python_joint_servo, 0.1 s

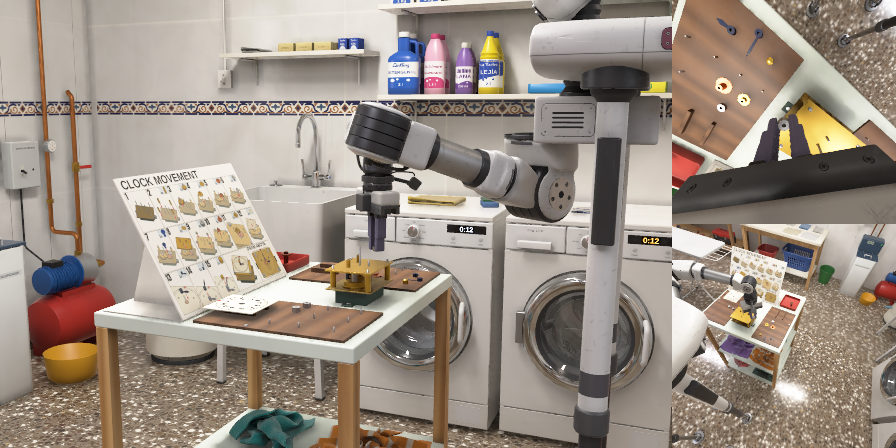R joints -54 108 84 130 73 83 -126, 589 -86 97, 1 0 -100, -76 65 -1, 15. Torso joints 623. Base. Camera 53 1456 403, 37 -91 -16, -93 -38 0
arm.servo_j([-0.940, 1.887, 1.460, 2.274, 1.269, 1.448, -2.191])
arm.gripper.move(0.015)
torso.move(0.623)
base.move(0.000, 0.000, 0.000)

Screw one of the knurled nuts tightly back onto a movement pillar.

arm.servo_j([-1.026, 1.918, 1.440, 2.357, 1.233, 1.423, -2.485])
arm.gripper.move(0.000)
